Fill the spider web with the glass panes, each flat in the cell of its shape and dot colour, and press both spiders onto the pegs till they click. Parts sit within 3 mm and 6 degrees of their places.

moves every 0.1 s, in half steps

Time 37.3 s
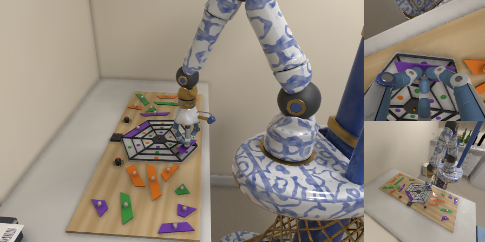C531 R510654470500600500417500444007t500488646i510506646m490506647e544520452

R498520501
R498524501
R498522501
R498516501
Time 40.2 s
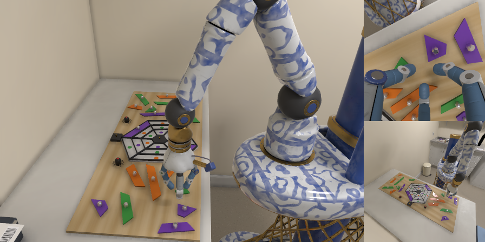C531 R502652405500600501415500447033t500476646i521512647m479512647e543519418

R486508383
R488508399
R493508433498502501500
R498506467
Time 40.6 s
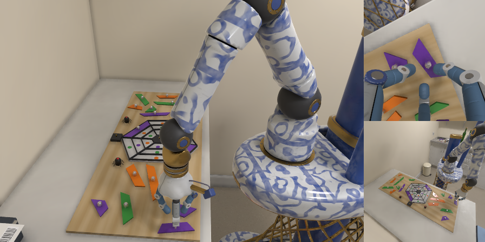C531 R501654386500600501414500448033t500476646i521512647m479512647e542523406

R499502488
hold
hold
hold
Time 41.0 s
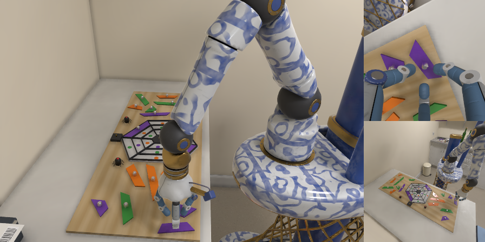C531 R500654385499600501414500448033t500476646i521512647m479512647e541523405

R499512498t500505500i495497500m505497500
R499524498
R500528500t500505500i495497500m505497500
R500526500t500505500i495497499m505497499
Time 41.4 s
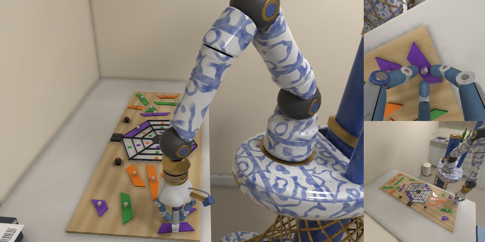C531 R500659385500600500414500448022t500481646i516509647m483509647e539526404

R500520500t500505500i495497499m505497499
R500512500t500505500i495497500m505497500
R500506500t500505500i496498500m504498500
Rt500505500i496498500m504498500
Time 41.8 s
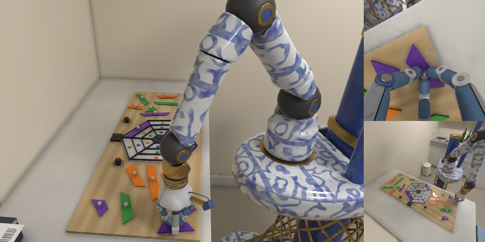C531 R500661385499600500414500448011t500487647i512507647m488507647e537528403

Rt500503500i496497500m505497500
Rt500502498i497498498m503498498
R500498500t500505497i493496496m507496496
R500490500t500509495i489494493m511494493
R500478503
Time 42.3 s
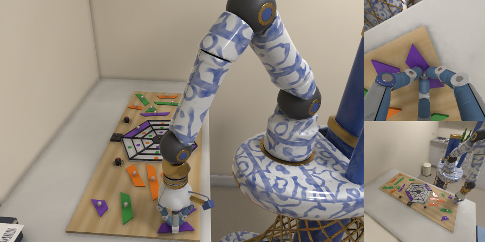C531 R500660385499600500414500448008t500488646i510506646m490506647e537527403

R497466510500504500500
R492458523500510500500
R480464554500522500500
R468474585500534500500
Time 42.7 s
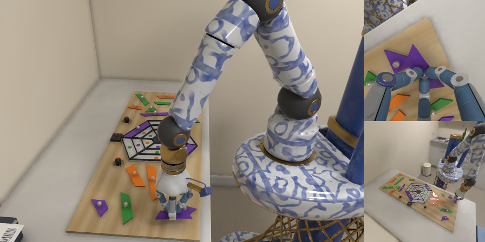C531 R498652391499600500410499456008t500488646i510506646m490506646e541523408

R459486610500542500500
R456494622500548500500
R454498623500550500500
R452500624502550499500
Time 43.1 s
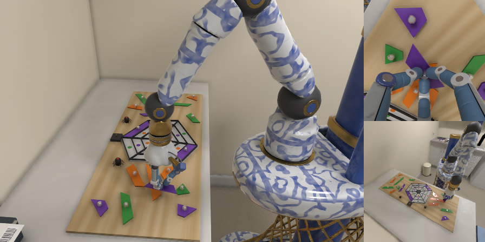C531 R488651416499600500401499490008t500488646i510506646m490506646e537522419

R452500624502550499500
R453500626501550502500
R455502625501548502500
R454504623500548500500
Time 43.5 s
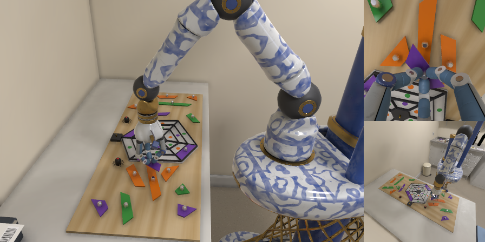C531 R478651444500600500404500527008t500488646i510506646m490506646e530527430

R452506624501550502500
R454506623501550502500
R458508612501544502500
R464510596501538502500
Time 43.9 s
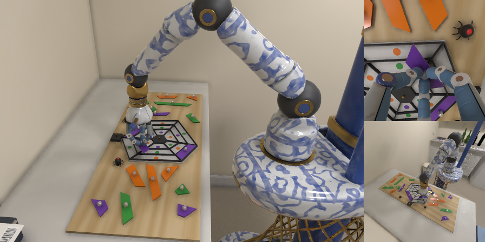C531 R468652471500600500420501560008t500488646i510506646m490506646e521536440

R476506562501526502500
R488504531501512502500
R495502511501504502500
R500500503
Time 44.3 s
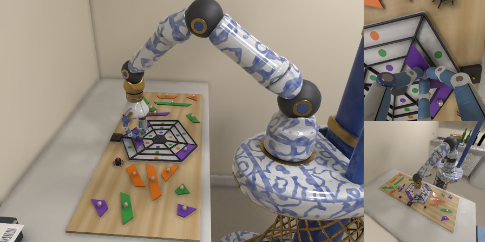C531 R465654480500600500428500570008t500488646i510506646m490506646e518541445

hold
hold
R500510500
R500520500
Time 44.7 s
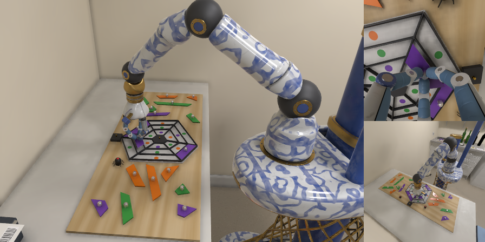C531 R465655480500600500428500570008t500488646i510506646m490506646e518541445

R500524500
R500522500
R500518500
R500512500
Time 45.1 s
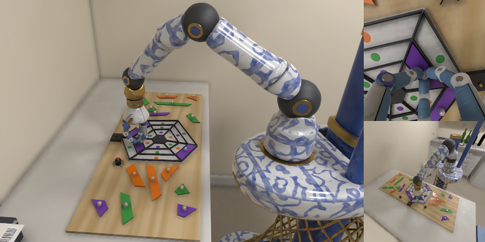C531 R465660480500600500428500570008t500488646i510506646m490506646e516544446

R500506500
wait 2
Rt500506497i492495495m508496495
R500502500t500502499i497498499m503499499
Rt500499500i501500500m499500500
Rt500499500i501501500m499501500
R500500500t500498500i502501500m498501500
R500496500t500498500i502501500m498501500
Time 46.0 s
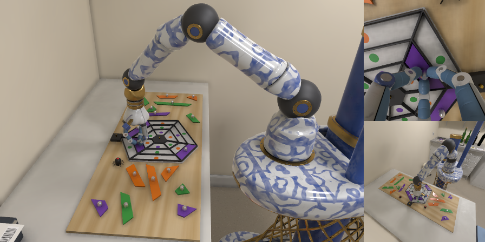C531 R465660480500600500428500570011t500486646i512507647m488506647e516544446

R500488500t500494500i505503500m495503500
R500480497t500490500i509505500m491505500
R501470492m492505500
R500464480
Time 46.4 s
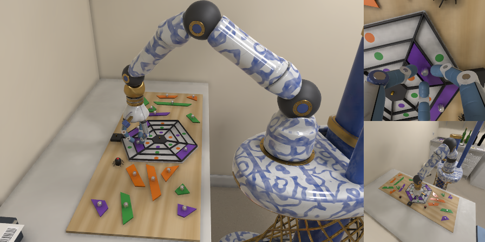C531 R465656480500600500428500570028t500477646i519511646m481510646e518542445

R499466448
R498476417
R499486397500502500500e511480435
R499496387
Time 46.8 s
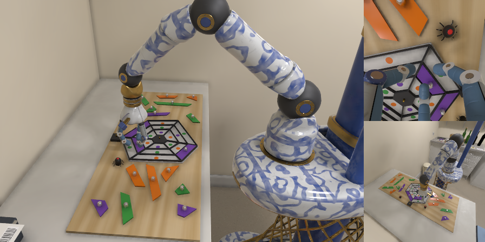C531 R465651463499600500429499570033t500476646i521512647m479512647e521536434

R501500383500502500500
R501500383
R501502383499502498500
R498504382499504498500
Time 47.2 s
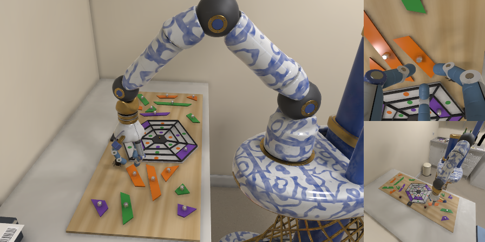C531 R465651437499600500430500571033t500476646i521512647m479512647e524534420

R498506382
R499508384500502500500
R499508394
R501508410
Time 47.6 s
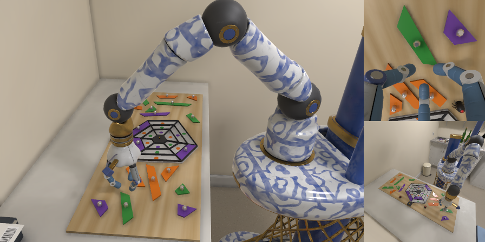C531 R464653412500600501431500573033t500476646i521512647m479512647e526536407

R501506440
R500506470
R499502488
hold
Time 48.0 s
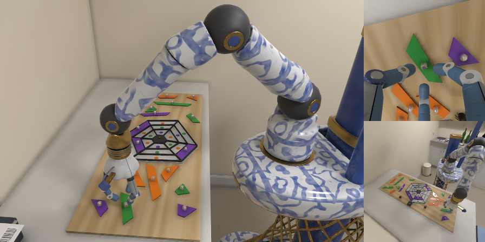C531 R464654403500600500431500573033t500476646i521512647m479512647e526538403

hold
hold
R501512502t500502500i497499500m502499500
R501524502t500504500i496498500m504498500
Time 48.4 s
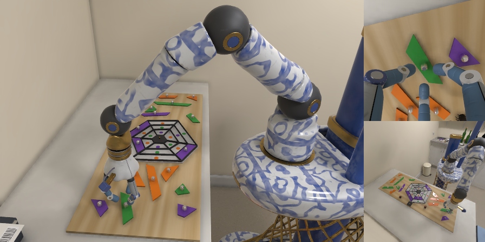C531 R465655403500600500431500572031t500476646i520512647m479512647e526538403

R498530501t500504500i496498500m504498500
R498528501t500504500i496497500m504498500
R501520502t500504500i496497500m504498500
R501512502t500504500i496497500m504498500
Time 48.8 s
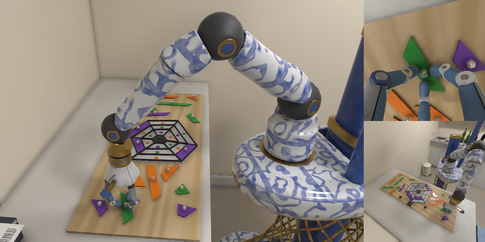C531 R464661403500600500431500572021t500482646i516509647m484509647e523541403

Rt500504500i495498500m504498500
Rt500504500i495498500m505497500
R500500500t500504500i495498500
Rt500504500i495497500m505497500
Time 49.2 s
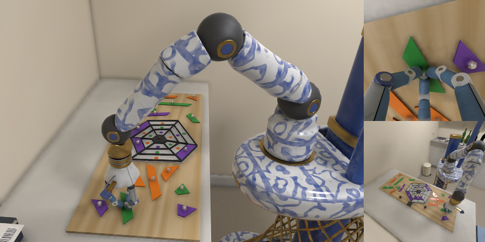C531 R464661403500600500431500572011t500486647i511507647m488507647e523542403

R500498500i499499500m505497500
R500488500t500502499i497498498m503498498
R501478502t500505497i493495495m507496495
R504466509500496500500t500506496i491494494m508495494
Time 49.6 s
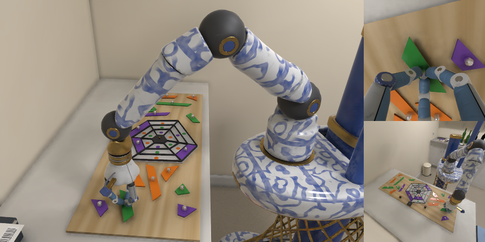C531 R465658404500600500431500572008t500487646i510506647m490506646e524540403

R507458522500488500500t500506497m507496496
R516462553500470500500i492496496
R524472584500452500500
R530486605500440500500m507496496
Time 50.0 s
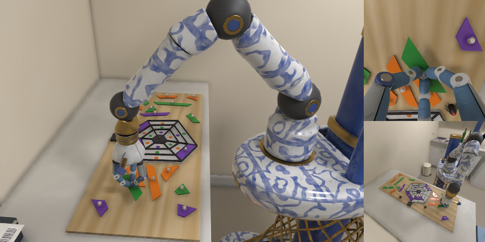C531 R468651418499600500414499551008t500487646i510506646m490506646e527532411

R532496615502432499500t500507497i491495495m508495495
R533500620500430497500t500508496i490494494m509494494
R534502621500430497500i489494494m510494494
R534506621500428500500
